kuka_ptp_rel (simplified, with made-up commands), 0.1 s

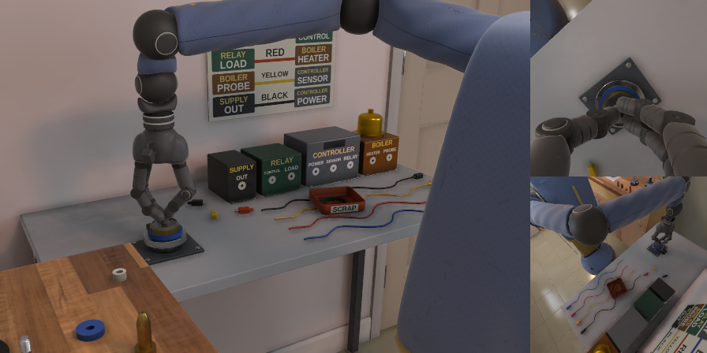R joints 105 -8 -99 81 -82 16 132, 696 295 848, 0 0 -100, 68 73 0, 0, tips 0 -9 172, 15 6 174, -15 18 177. Torso joints 516. Camera -312 679 1295, 80 -50 -33, -53 -85 0

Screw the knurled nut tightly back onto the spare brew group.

; hold
